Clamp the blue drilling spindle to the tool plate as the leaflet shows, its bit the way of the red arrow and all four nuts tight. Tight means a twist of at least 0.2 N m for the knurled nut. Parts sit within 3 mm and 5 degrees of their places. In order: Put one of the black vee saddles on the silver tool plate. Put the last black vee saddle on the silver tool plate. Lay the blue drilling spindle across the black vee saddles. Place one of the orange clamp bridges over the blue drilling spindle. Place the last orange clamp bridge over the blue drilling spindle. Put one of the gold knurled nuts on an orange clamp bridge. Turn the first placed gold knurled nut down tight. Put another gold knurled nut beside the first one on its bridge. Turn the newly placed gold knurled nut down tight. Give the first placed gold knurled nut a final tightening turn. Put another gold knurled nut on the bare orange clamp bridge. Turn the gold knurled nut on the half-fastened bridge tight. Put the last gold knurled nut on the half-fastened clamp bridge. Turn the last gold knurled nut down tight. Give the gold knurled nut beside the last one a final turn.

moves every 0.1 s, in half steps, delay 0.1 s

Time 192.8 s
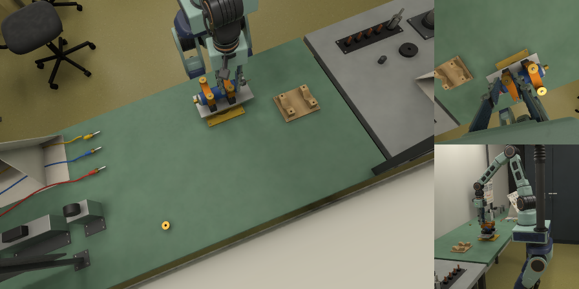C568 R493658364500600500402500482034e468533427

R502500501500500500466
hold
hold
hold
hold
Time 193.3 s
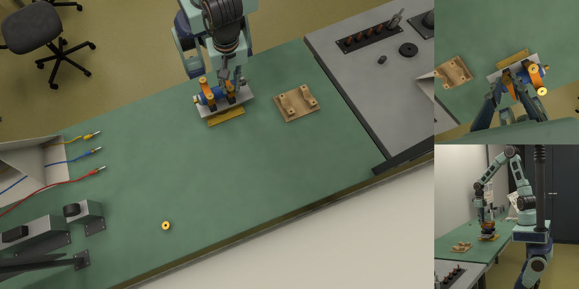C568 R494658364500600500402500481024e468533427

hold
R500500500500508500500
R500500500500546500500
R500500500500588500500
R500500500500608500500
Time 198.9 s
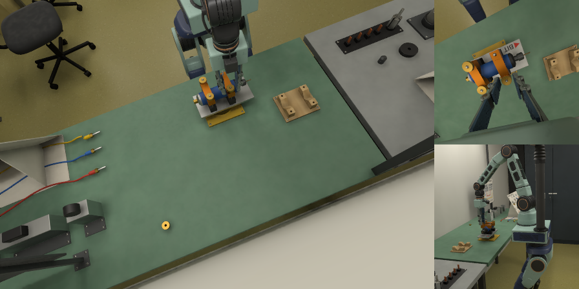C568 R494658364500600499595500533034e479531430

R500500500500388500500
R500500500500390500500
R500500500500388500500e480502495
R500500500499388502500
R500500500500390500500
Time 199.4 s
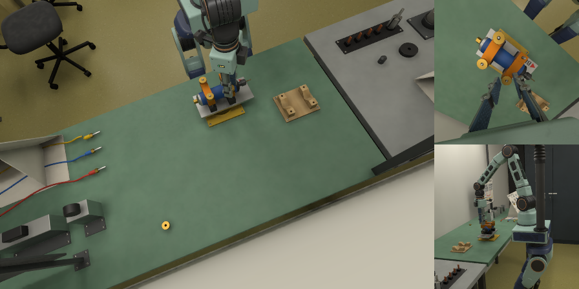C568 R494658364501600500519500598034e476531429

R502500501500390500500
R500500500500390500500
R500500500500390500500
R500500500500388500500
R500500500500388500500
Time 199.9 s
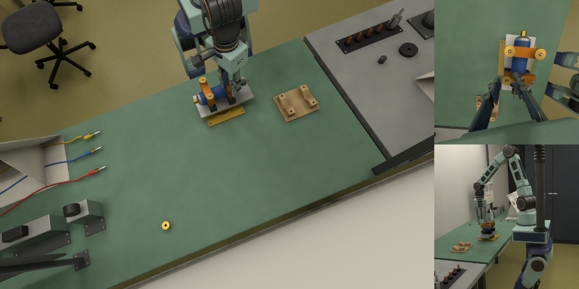C568 R494658364500600500426501567034e472532428

R500500500500388500500
R500500500500398500500
R500500500500436500500
hold
hold
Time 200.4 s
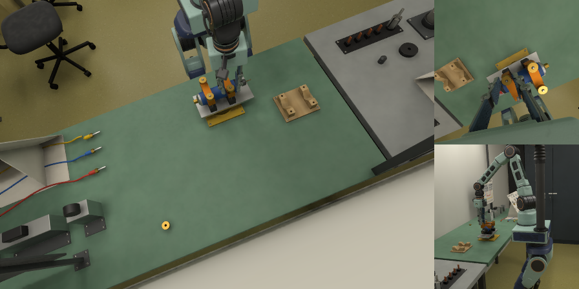C568 R494658364500600500401500483034e468533427

hold
R500500500500500500466
hold
hold
hold
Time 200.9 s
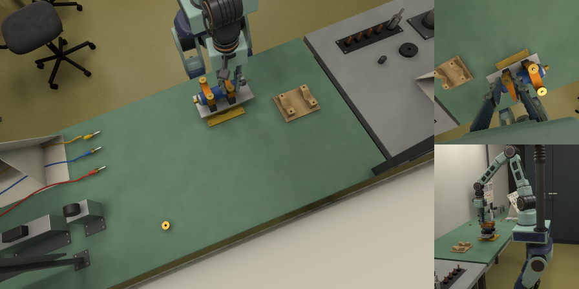C568 R494658364500600500402500481024e468533427

hold
hold
R500500500500526500500
R500500500500570500500
R500500500500600500500
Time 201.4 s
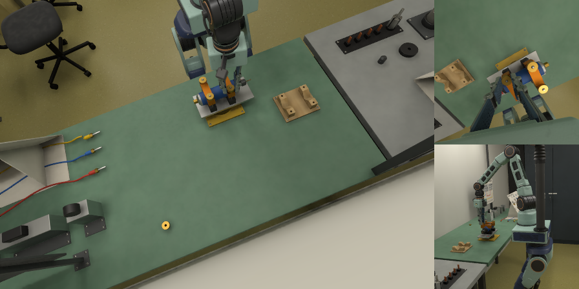C568 R494658364500600500400500495024e468532428

R500500500500610500500
R500500500500610500500
R500500500500610500500
R500500500500612500500
R500500500500612500500
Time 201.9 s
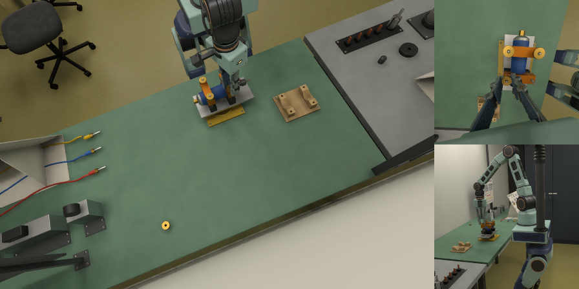C568 R493658364500600500444500583024e473532429

R500500500500612500500
R500500500500610500500
R500500500500612500500
R501500498500612500500
R501500498500610500500
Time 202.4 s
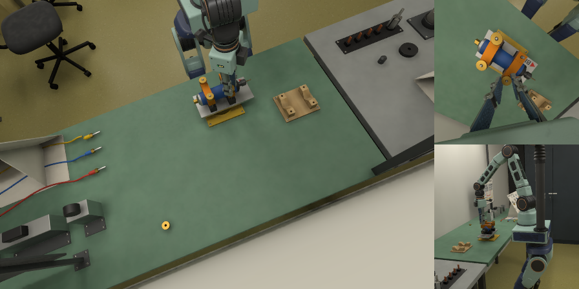C568 R493658364500600500544500590024e477531429

R501500498500610500500
R501500498500612500500
R501500498500612500500
R501500498500610500500
R501500498500610500500
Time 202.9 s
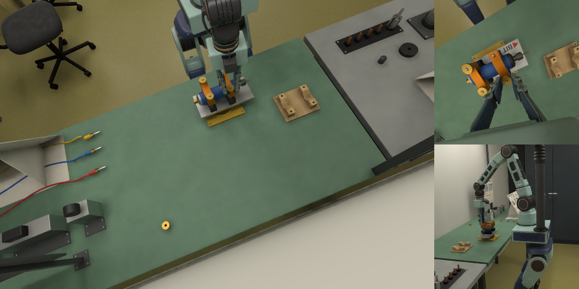C568 R494658364500600500600500508024e480531430

R499500497500612500500
R499500497500610500500
R499500497500612500500
R499500497500612500500
R499500497500614500500
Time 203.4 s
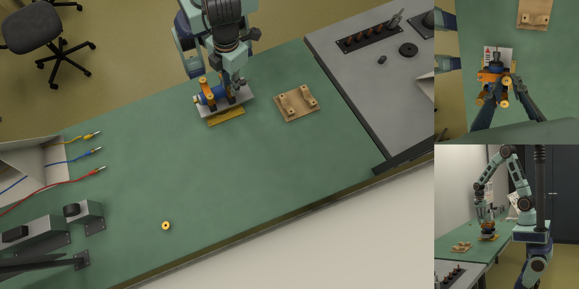C568 R494658364500600500558500419024e483531430

R498500499500612500500
R498500499500610500500
R498500499500612500500e504500501
R498500499500610500500
R498500499500612500500
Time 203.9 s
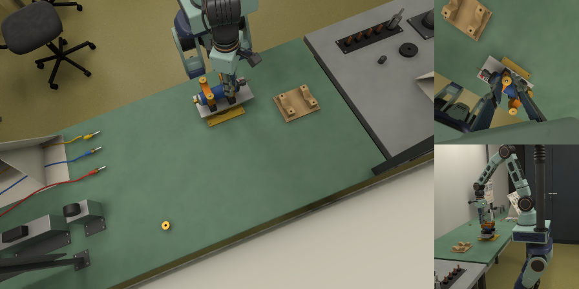C568 R494658364500600500458500409024e486531431

R498500499500612500500
R498500499500612500500
R500500500500588500500
R500500500500544500500
hold
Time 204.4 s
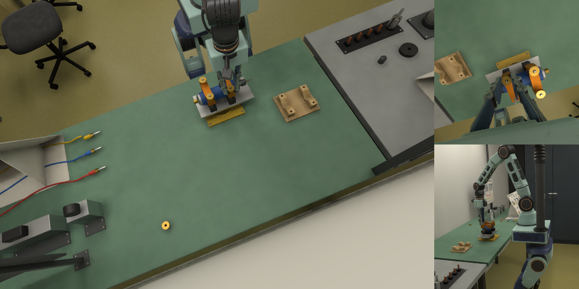C568 R494658364500600500403500476024e488532431

hold
R498500499500500500512
hold
R500500500
hold
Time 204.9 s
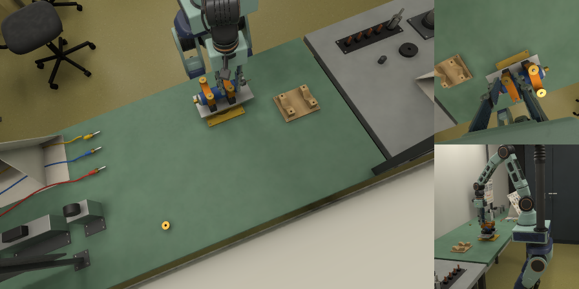C568 R493658364500600500402500478036e489532431

hold
hold
R500484500
R500466500
R500446500
R500440500
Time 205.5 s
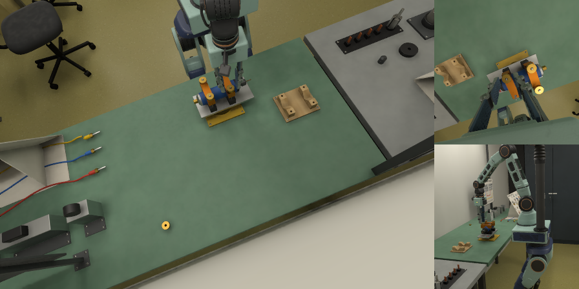C568 R493653364500600500402500478036e488531433

R500448500
R500464500
R500482500
hold
hold
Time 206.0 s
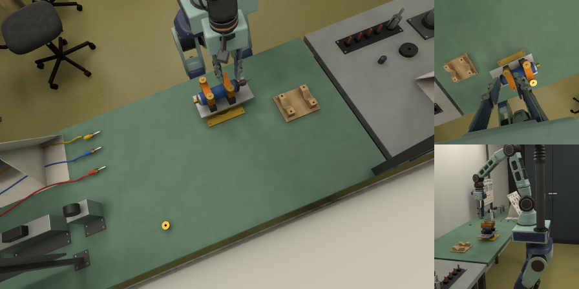C568 R493643364500600500402500478036e484529440

hold
B500499500
B500497500
B500493500
B500489500
B500486500
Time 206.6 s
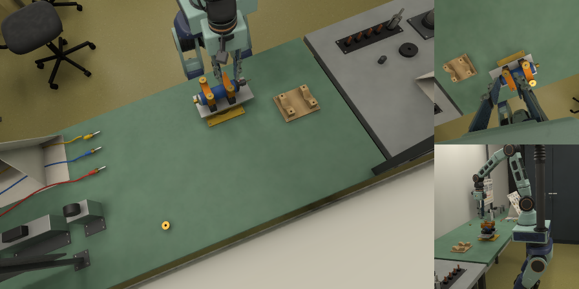C568 R492643363500600500402500478036e483529439

B500483500
B500480500
B500476500
B500473499
B501470499
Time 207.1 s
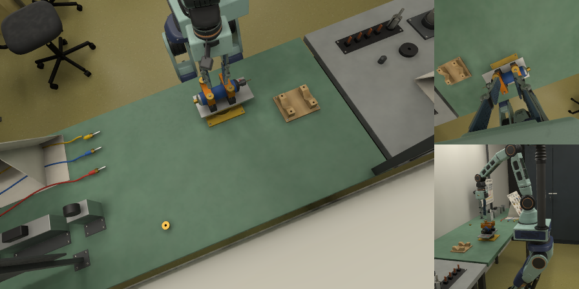C568 R483643360500600500402500478036e474529435

B501469500
R500500500 B500467500
B500465500
B500463500
B500463500
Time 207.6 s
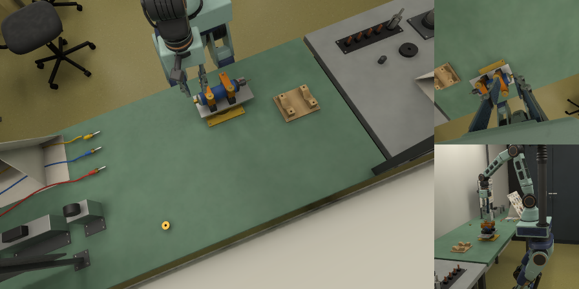C568 R467643353500600500402500478036e458529429

B500462499
B501461499
B501460500
B500461500
B500462500
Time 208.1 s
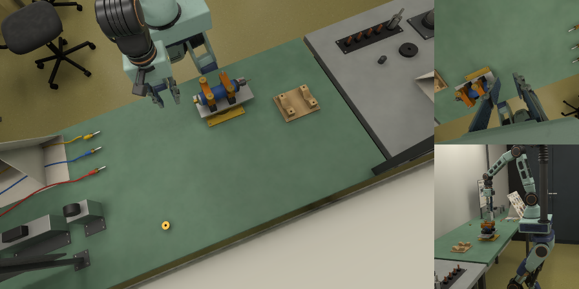C568 R447643345500600500402500478036e438529421

B500463499
B500464499
B500465500
B500467500
B501469500
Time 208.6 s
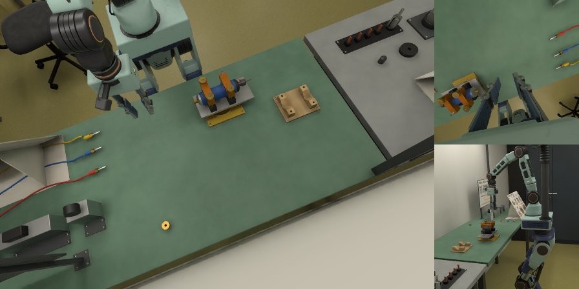C568 R428643338500600500402500478036e420529414

B501472500
B500474500
B500477500
B500480500
B500483500
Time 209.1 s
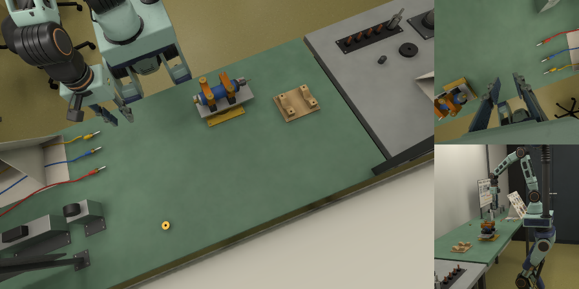C568 R414643333500600500402500478036e406529408

B500487499
B500490499
B500494500
hold
hold
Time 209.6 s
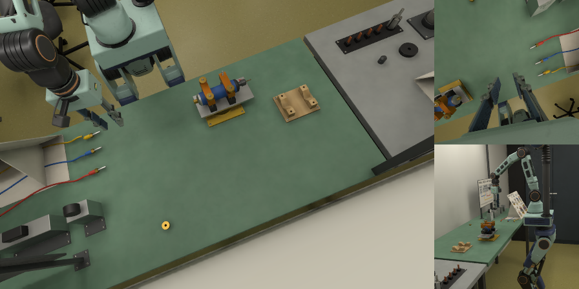C568 R408643330500600500402500478036e400529406

hold
hold
R505506485500496500506
R515512467500488500500
R524520449500464500500
